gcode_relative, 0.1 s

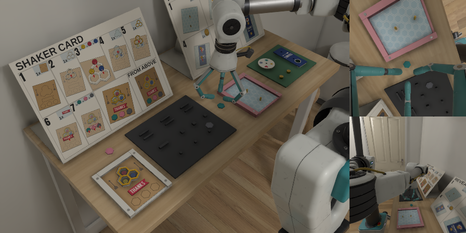R 475 -190 26, 1 0 -100, -61 79 0, 31, tips 0 -22 168, 19 11 167, -19 11 167. Camera -87 468 808, 54 -46 -71, -65 -76 0

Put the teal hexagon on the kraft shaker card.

G91 G1 X-0.1 Y0.0 Z0.0 A0.0 B0.0 C0.0 S31.1
